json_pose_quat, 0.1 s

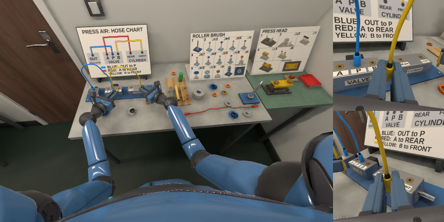R 677 80 95, 71 68 -17, 69 -72 0, 14. L 661 241 95, 89 -43 -18, -44 -90 0, 14. Base. Camera 101 -7 696, 55 -6 -83, -10 -99 0
{"right": {"position": [0.677, 0.080, 0.095], "rotation": [0.242, -0.709, -0.286, -0.598], "gripper": 0.014}, "left": {"position": [0.661, 0.241, 0.095], "rotation": [0.144, 0.747, -0.173, 0.626], "gripper": 0.014}, "base": [0.000, 0.000, 0.000]}

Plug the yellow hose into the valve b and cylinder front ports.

{"right": {"position": [0.681, 0.080, 0.095], "rotation": [0.238, -0.711, -0.281, -0.599], "gripper": 0.000}, "left": {"position": [0.665, 0.243, 0.095], "rotation": [0.142, 0.747, -0.171, 0.626], "gripper": 0.000}}
